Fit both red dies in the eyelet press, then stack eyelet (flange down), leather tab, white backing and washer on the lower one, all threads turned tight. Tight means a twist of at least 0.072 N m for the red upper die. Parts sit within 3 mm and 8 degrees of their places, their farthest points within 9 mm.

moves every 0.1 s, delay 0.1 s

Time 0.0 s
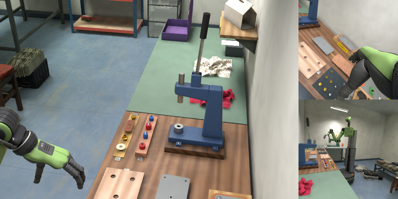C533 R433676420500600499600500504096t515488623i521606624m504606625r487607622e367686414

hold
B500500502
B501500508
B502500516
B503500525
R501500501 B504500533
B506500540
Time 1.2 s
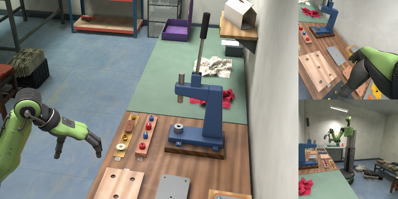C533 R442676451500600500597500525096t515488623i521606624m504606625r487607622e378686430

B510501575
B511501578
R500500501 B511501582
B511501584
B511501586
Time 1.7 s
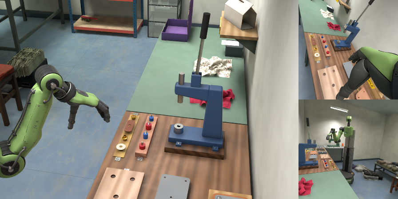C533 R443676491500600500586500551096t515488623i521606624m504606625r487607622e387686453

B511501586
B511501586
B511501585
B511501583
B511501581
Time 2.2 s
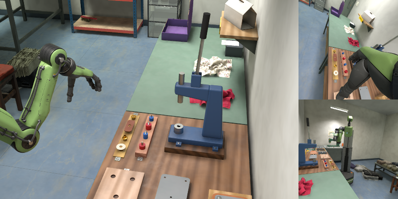C533 R430676534500600500566500575096t515488623i521606624m504606625r487607622e389686482

B510501577
B510501573
B509501569
B509501564
B507501557
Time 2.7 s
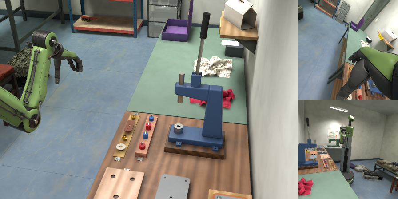C533 R408676568500600500542500591096t515488623i521606624m504606625r487607622e383686506

B507501551
B506501545
B505500537
R500500499 B503500529
B503500522
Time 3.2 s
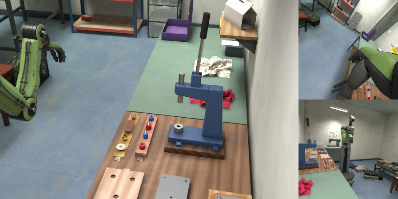C533 R389676586500600500525500597096t515488623i521606624m504606625r487607622e376686521

B502500514
hold
R501500500 B503500501
B508500500
B514500500
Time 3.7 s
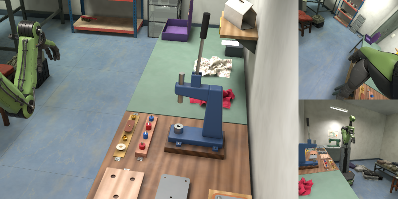C533 R384676590501600500521500598096t515488623i521606624m504606625r487607622e374686524

B521500499
B527500499
B533500498
B538500498
B544500499
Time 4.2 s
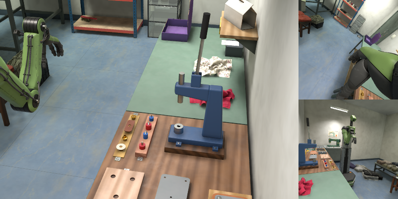C533 R386676602501600500521500598096t515488623i521606624m504606625r487607622e376686535

B548500499
B553500499
B557500499
B562500500
R500500501 B565500500
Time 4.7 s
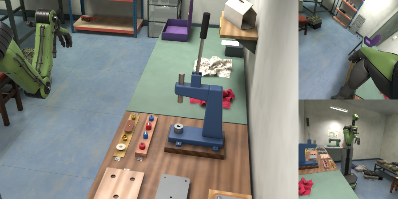C533 R392676627501600500521500598096t515488623i521606624m504606625r487607622e382686561

B568500500
B570500500
B573500500
B574500500
B576500500
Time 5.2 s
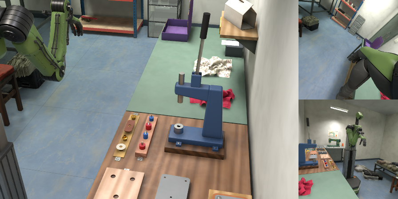C533 R400676662501600500521500598096t515488623i521606624m504606625r487607622e389686596

B576500500
B577500500
B576500500
B575500500
B573500500
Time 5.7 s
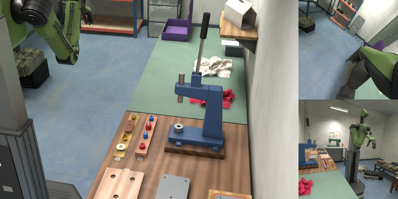C533 R408676702501600500521500598096t515488623i521606624m504606625r487607622e397686636

B572500500
B570500500
B567500500
B563500500
B559500500
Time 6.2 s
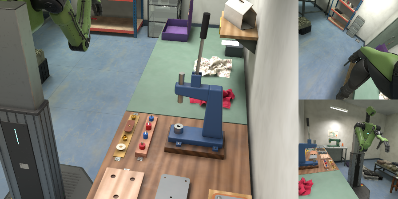C533 R416676738501600500521500598096t515488623i521606624m504606625r487607622e405686672

B555500500
B551500500
B547500500
B541500500
B536500500
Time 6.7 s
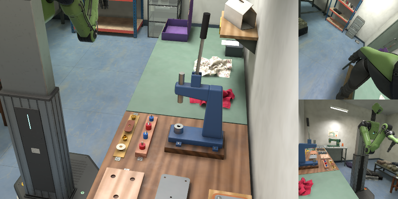C533 R422676766501600500521500598096t515488623i521606624m504606625r487607622e411686700

B530500500
B524500500
B518500500
B512500500
B506500500
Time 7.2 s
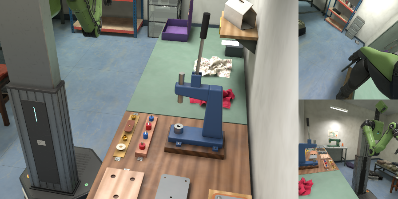C533 R425677781501600500521500598096t515488623i521606624m504606625r487607622e414686715

B501500498
B500500493
B500500486
B500500478
B500500471
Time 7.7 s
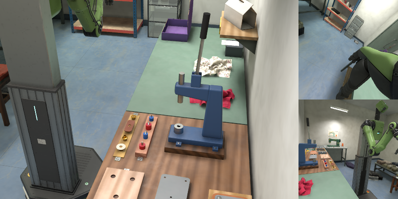C533 R428676781501600500523500597096t515488623i521606624m504606625r487607622e416686715

B500500464
B500500457
R500500499 B500500451
R500500499 B500500446
B500500440
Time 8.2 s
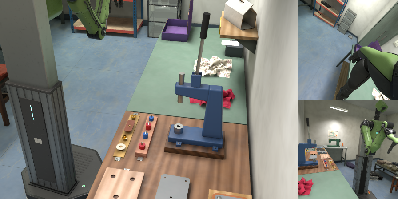C533 R444676770501600500537500593096t515488623i521606624m504606625r487607622e423686706

B500500435
R501499499 B500500430
B500500426
B500500422
B500500420
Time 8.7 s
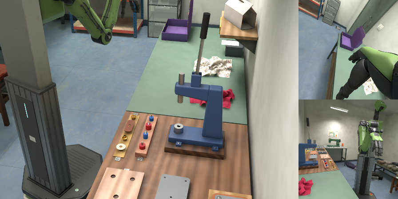C533 R467676746501600499558500581096t515488623i521606624m504606625r487607622e432686690

R500500500500500500500 B500500417
B500500415
B500500413
B500500412
B500500412
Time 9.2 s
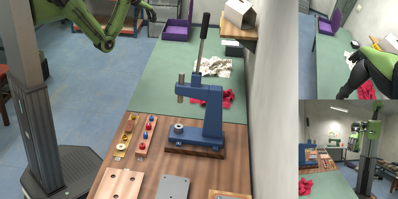C533 R488676710500600499580500560096t515488623i521606624m504606625r487607622e437686667

B500500413
B500500413
B500500415
B500500417
B500500421
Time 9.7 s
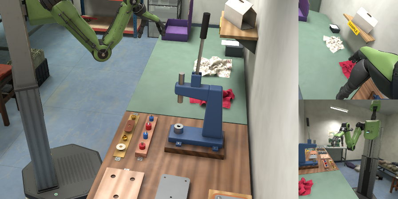C533 R497676667500600499595500532096t515488623i521606624m504606625r487607622e435686642

B500500424
B500500428
B500500432
B500500437
B500500442
